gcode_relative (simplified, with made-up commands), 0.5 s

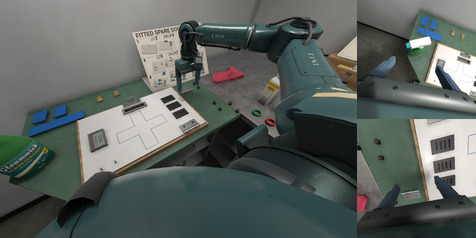R 493 -337 90, -9 0 -100, -2 100 0, 90. L 396 302 309, 46 7 -88, 14 -99 -1, 105. Base. Head -31 49. Camera 96 -40 418, 56 -34 -76, -52 -86 0

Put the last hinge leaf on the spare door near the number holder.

T1 G91 G1 X68.2 Y-38.9 Z-37.3 A0.0 B-4.3 C-0.1 S89.6
